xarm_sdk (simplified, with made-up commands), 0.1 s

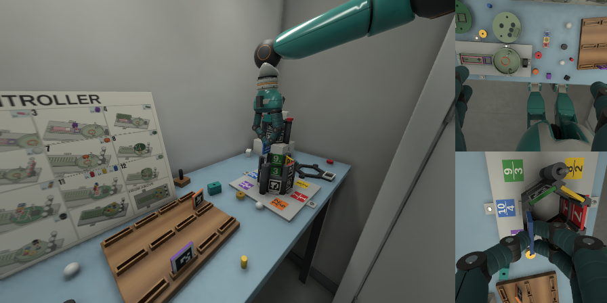R 433 -460 151, -10 0 -99, -99 -1 10, 0, tips 0 -8 144, 12 8 146, -12 8 146. L 415 142 322, 0 0 -100, 0 -100 0, 126, tips 0 75 145, 12 -74 147, -12 -74 147. Base. Head -42 21. Camera 177 -62 288, 69 -63 -36, -67 -74 0
right.set_servo_cartesian([433.4, -460.1, 150.5, 174.0, 0.2, -89.3])
right.set_gripper_position(0)
right.move_thumb(0.0, -7.8, 144.1)
right.move_index(11.5, 7.8, 146.1)
right.move_middle(-11.5, 7.9, 146.0)
left.set_servo_cartesian([415.4, 142.4, 321.7, -180.0, 0.0, 0.0])
left.set_gripper_position(850)
left.move_thumb(0.0, 75.1, 145.4)
left.move_index(11.5, -74.0, 146.6)
left.move_middle(-11.5, -74.0, 146.6)
base.move(0.0, 0.0, 0.0)
head.move(-42.0, 21.0)

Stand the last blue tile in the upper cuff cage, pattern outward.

right.set_servo_cartesian([432.9, -459.4, 146.5, 175.8, 0.0, -90.8])
right.move_thumb(0.0, 20.4, 126.0)
right.move_index(11.5, -17.9, 132.1)
right.move_middle(-11.5, -16.4, 132.4)
left.set_servo_cartesian([415.3, 142.6, 321.8, -180.0, 0.0, 0.0])
base.move(-0.2, -0.2, 0.0)
